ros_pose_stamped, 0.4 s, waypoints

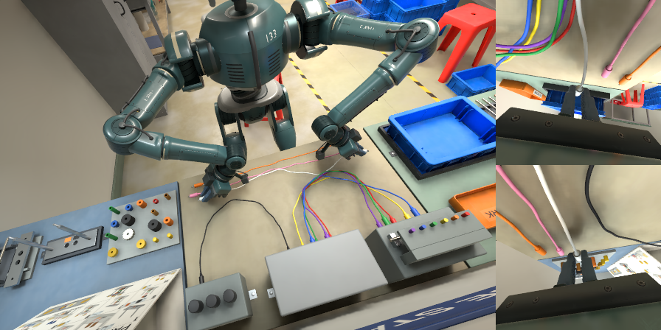R 384 -284 848, 6 -68 -73, 99 10 -1, 12. L 393 283 863, 12 69 -72, -99 16 -1, 12. Base. Camera 781 -130 1538, -57 3 -82, 25 96 -14
right_pose: {position: {x: 0.3842, y: -0.2837, z: 0.8484}, orientation: {x: 0.621, y: 0.692, z: -0.249, w: 0.269}}
right_gripper: {position: 0.0121}
left_pose: {position: {x: 0.3934, y: 0.2828, z: 0.8630}, orientation: {x: -0.602, y: 0.704, z: 0.242, w: 0.289}}
left_gripper: {position: 0.0121}
base: {forward: 0.0000, left: 0.0000, turn_left: 0.000}

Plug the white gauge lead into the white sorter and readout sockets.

right_pose: {position: {x: 0.4322, y: -0.2747, z: 0.8920}, orientation: {x: 0.503, y: 0.782, z: -0.201, w: 0.309}}
right_gripper: {position: 0.0003}
left_pose: {position: {x: 0.4663, y: 0.1450, z: 0.9302}, orientation: {x: -0.418, y: 0.826, z: 0.168, w: 0.338}}
left_gripper: {position: 0.0000}
base: {forward: 0.0001, left: 0.0000, turn_left: 0.000}
